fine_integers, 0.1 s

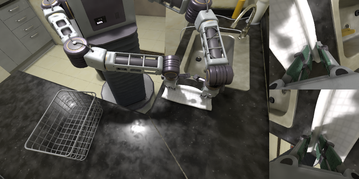R 527 209 779, -25 24 -94, 66 -66 -35, 24. L 653 336 779, -24 24 -94, -67 66 34, 24. Camera 950 -80 1408, -61 10 -78, 34 93 -14
52684,20863,77887,-25957,-10737,1966,2443,65273,33555,77869,11481,-27419,-4774,2373

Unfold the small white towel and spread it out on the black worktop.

52896,20673,77715,-25955,-10739,1963,1443,65492,33339,77772,11479,-27418,-4769,1373
